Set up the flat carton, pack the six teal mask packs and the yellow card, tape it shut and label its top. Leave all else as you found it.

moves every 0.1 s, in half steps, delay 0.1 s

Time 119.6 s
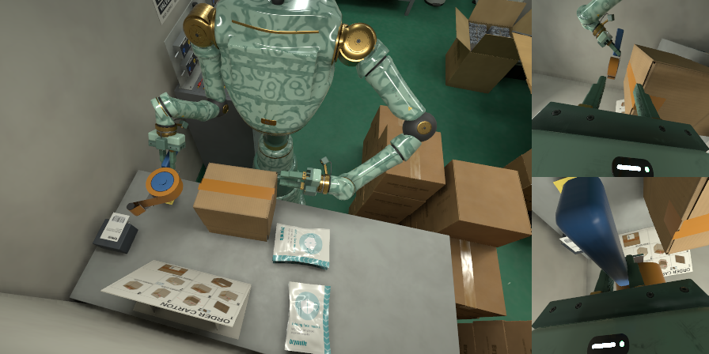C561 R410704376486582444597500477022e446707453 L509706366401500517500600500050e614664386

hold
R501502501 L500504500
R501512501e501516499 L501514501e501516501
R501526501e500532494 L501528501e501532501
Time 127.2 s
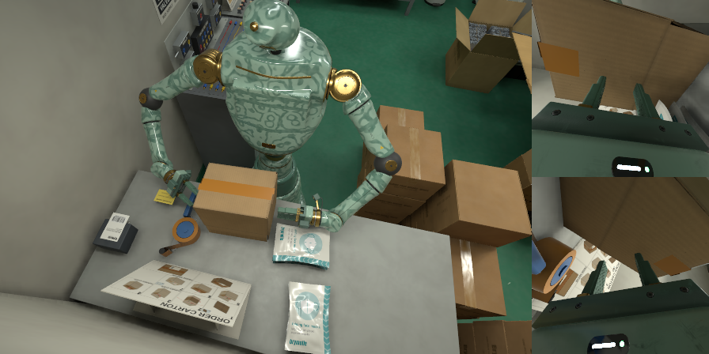C561 R424750366576503435548429552050e378703458 L507752352401500517500600500050e605707380

R511506511543458478500
R510504507545462478500
R510500501548466481500
R510498493551470481500
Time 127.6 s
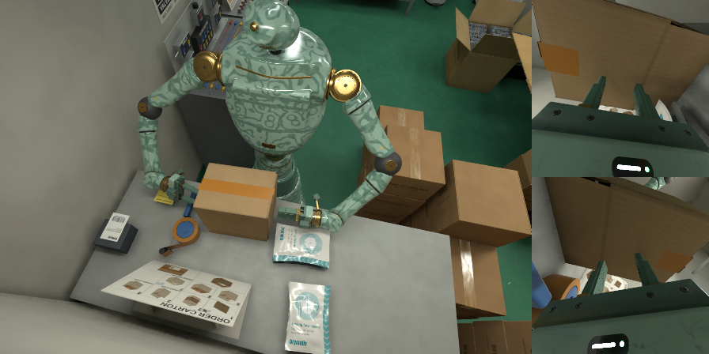C561 R426752369592504462520410539050e380703445 L507752352401500516500600500050e605707380

R510498485552474482500
R510496479550478482500
R509496483531486489500
R504498493513496496500
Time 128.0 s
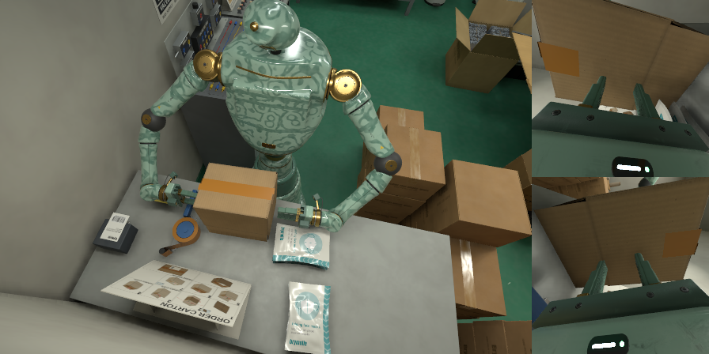C561 R428751366598501481502400505050e386705431 L507752352401500516500600500050e605707380

hold
hold
hold
hold
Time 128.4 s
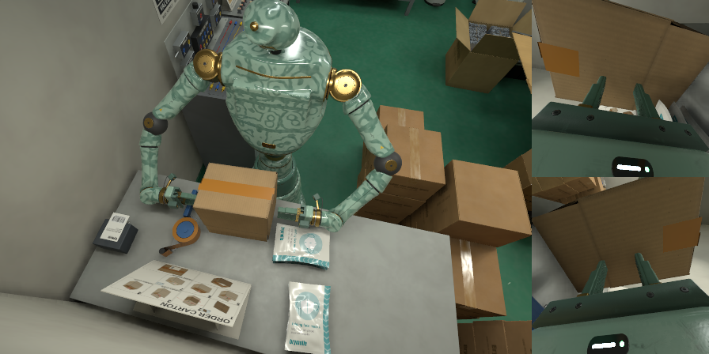C561 R429751365599500483500400500050e387705429 L507751353401500517500600500050e605707380

R524498504500502500500 L487500510500502500500
R542494509500504500500 L474498520500506500500
R540494506 L472498517
R524496502 L480498508
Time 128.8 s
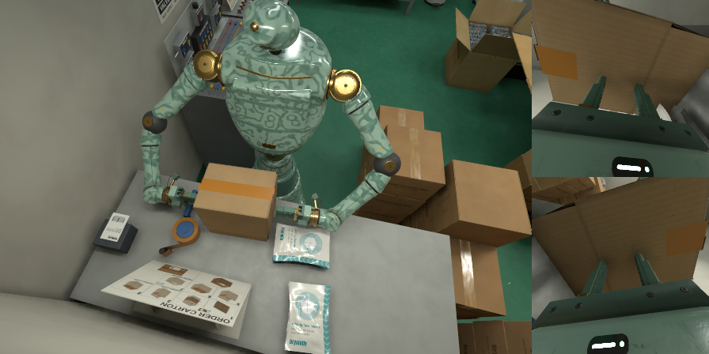C561 R434751366598500482500400499050e386705432 L505752354402500518500600500050e604707379

R516500499500502500500 L486500503
R514500497 L487500504
R516500499 L483500506
R518498499499498501500 L483496506
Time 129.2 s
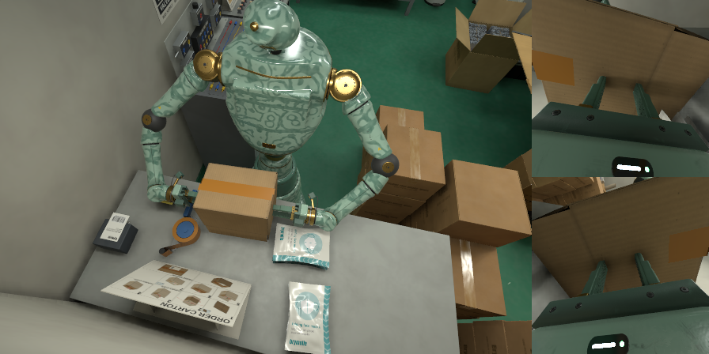C561 R436750366598500480500400499050e385705433 L502752355402500519500600500049e603708379

R520482497493498501500 L483482506496500501500
R520466497486498503500 L483464506487500504500
R520458500470496507500 L483456506473500507500
R520460500458496508500 L482458507459500510500
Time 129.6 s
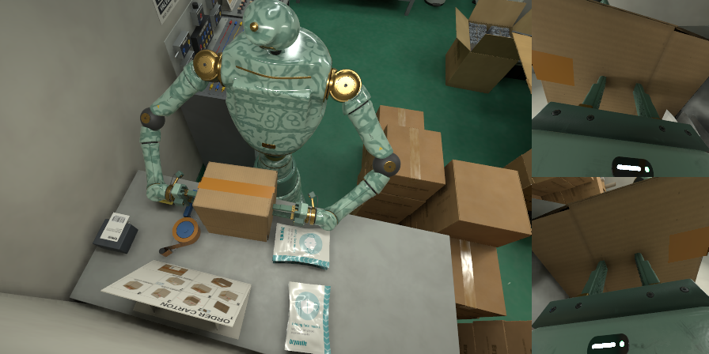C561 R436747366598500480501400504050e383704435 L502749355402500519500600496049e604706379

R520464500450498509500 L483462506452500511500
R520470500449498511500 L483466506449500511500
R520474500449496511500 L483468506449498511500
R518476499449496511500 L483472506449498511500
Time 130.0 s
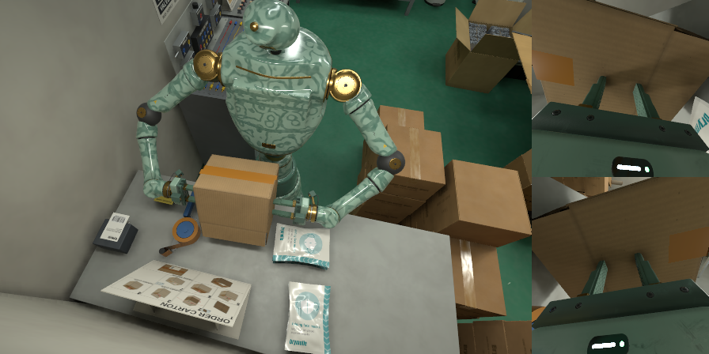C561 R436740366598500480507407536050e381701438 L502742355402500520493593464049e607704380

R520480497449498511500 L483474506452500511500
R521482499450498512500 L483476506452500511500
R520484500450498512500 L484478507450500512500
R520486500449498511500 L484480507450498512500
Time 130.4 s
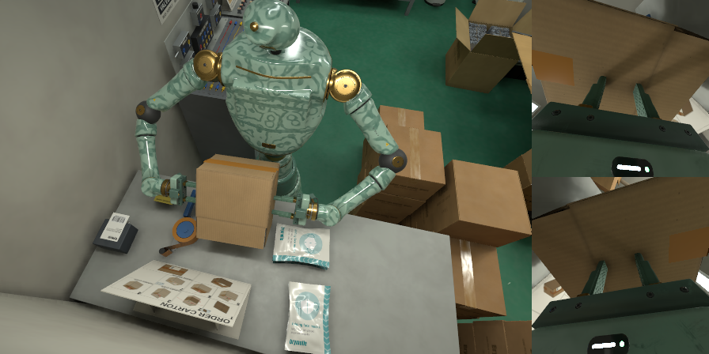C561 R436736366598499480513426566050e380701440 L502737355402501520487574434050e609704381

R518488499449500511500 L483480506450498512500
R518488499450500512500 L483482506450500512500
R518490499450500512500 L483484506450500512500
R518492499450500512500 L483488508450500512500
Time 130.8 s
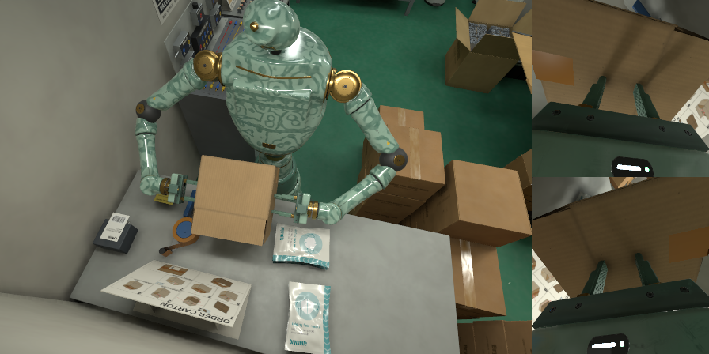C561 R436733366598499481517456588050e380701441 L502734355402501519483544412050e610705383

R518496499449500511500 L483488508450498512500
R518498499449500511500 L482490507450498512500
R520500497450500512500 L483494506450500512500
R520500497450500512500 L483494506450500512500
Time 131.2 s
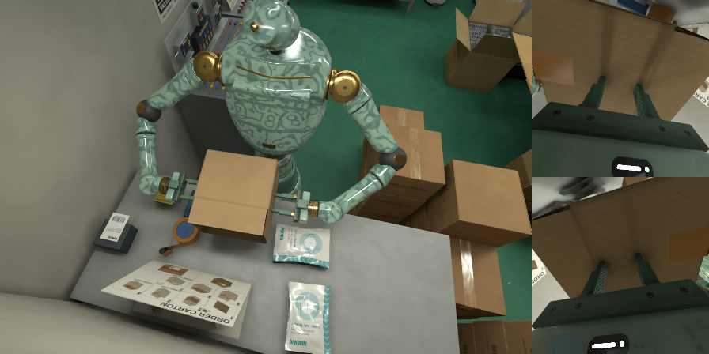C561 R436731366598499481519491598050e380702442 L502733355402501519481508402050e610707385

R518504499449500511500 L484496507450500512500
R518506499449500511500 L483498508450500512500
R518508499450500509500 L482502507452500514500
R518508499450500509500 L482504507452500514500
